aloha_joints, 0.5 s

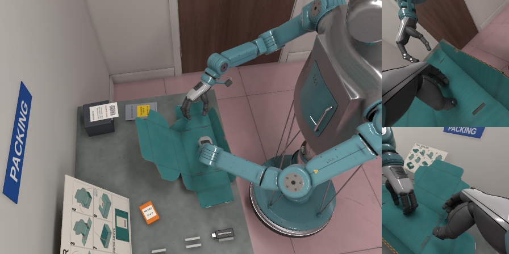R joints 23 30 -27 98 46 -49 19, 522 -141 85, 7 46 -89, 96 21 18, 52, tips 15 13 124, 22 80 125, 4 80 125. L joints 56 12 -64 57 81 -57 -62, 512 13 18, 6 -1 -100, -2 100 -1, 42, tips 15 -18 124, 21 -75 125, 4 -75 125. Torso joints 369. Base. Camera 647 649 1211, -7 -55 -84, -99 16 -2
[0.977, 0.204, -1.123, 0.998, 1.411, -1.001, -1.074, 0.44, 0.015, -0.018, 0.124, 0.021, -0.075, 0.125, 0.004, -0.075, 0.125, 0.410, 0.521, -0.470, 1.707, 0.804, -0.847, 0.327, 0.54, 0.015, 0.013, 0.124, 0.022, 0.080, 0.125, 0.004, 0.080, 0.125, 0.369, 0.000, 0.000, 0.000]

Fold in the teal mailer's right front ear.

[0.966, 0.195, -1.128, 0.969, 1.406, -0.989, -1.086, 0.48, 0.018, -0.017, 0.125, 0.021, -0.081, 0.126, 0.004, -0.076, 0.125, 0.407, 0.712, -0.531, 1.832, 1.078, -0.837, -0.043, 0.54, 0.015, 0.013, 0.124, 0.022, 0.080, 0.125, 0.004, 0.080, 0.125, 0.369, 0.000, 0.000, 0.000]
